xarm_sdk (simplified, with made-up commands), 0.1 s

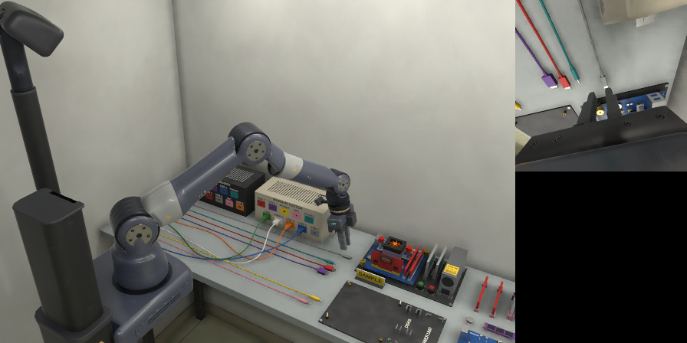R 568 -389 861, 1 -22 -98, 100 4 0, 19. Base. Camera -652 -841 1825, 74 47 -48, 54 -84 -1
arm.set_servo_cartesian([567.9, -389.3, 861.5, 179.9, 12.6, 92.2])
arm.set_gripper_position(145)
base.move(0.0, 0.0, 0.0)

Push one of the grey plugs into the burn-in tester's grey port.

arm.set_servo_cartesian([571.5, -390.5, 850.8, 180.3, 4.1, 91.7])
base.move(-0.1, 0.0, 0.0)
